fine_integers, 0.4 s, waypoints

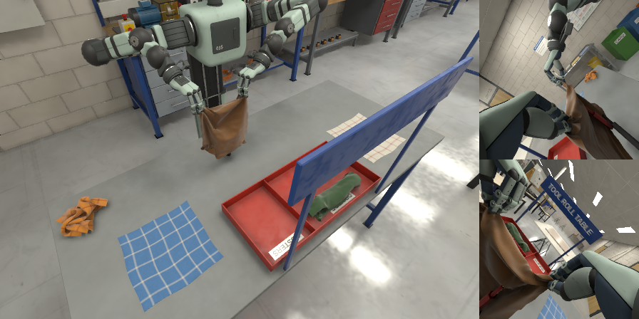R 452 -313 310, 31 11 -94, 93 19 33, 0, tips 12 33 104, 18 43 106, 4 43 106, -11 38 102. L 443 -136 302, 9 -36 -93, -23 90 -37, 0, tips 13 -31 105, 18 -42 105, 6 -41 106, -10 -38 102. Base. Camera 1089 -581 770, -58 39 -72, 56 83 -1
45158,-31330,30961,18482,22777,4281,0,1226,3338,10390,1830,4332,10586,445,4304,10586,-1085,3836,10207,44328,-13646,30235,-3796,30160,-5766,0,1338,-3117,10546,1780,-4215,10548,638,-4133,10585,-1047,-3781,10174,0,0,0

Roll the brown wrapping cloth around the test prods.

44337,-30193,33150,16782,23842,5059,0,1641,6008,9007,1580,2579,9755,442,3514,10137,-1085,3829,10207,43700,-12393,32625,-3790,30017,-6313,0,1628,-6352,8884,1575,-2458,9663,398,-3128,10008,-1046,-3868,10169,20,-4,0
